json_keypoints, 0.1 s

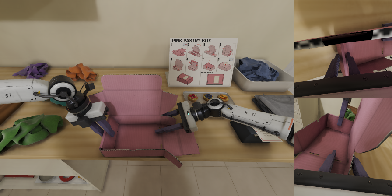R 477 -45 23, -1 88 -47, 99 9 14, 50. L 418 168 42, 0 -28 -96, 1 -96 28, 27. Base. Camera 150 1 505, 73 0 -68, 1 -100 0
{"right": {"points": [478.2, -150.9, 79.1, 442.4, -48.2, 17.5, 511.5, -42.0, 27.5]}, "left": {"points": [417.6, 201.9, 157.5, 418.0, 145.3, 49.2, 417.5, 190.1, 35.8]}, "base": [0.0, 0.0, 0.000]}

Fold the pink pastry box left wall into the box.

{"right": {"points": [473.3, -150.1, 63.9, 437.3, -49.8, -1.5, 506.2, -42.8, 8.8]}, "left": {"points": [418.8, 174.2, 149.9, 419.0, 150.5, 30.8, 418.6, 187.2, 29.2]}}
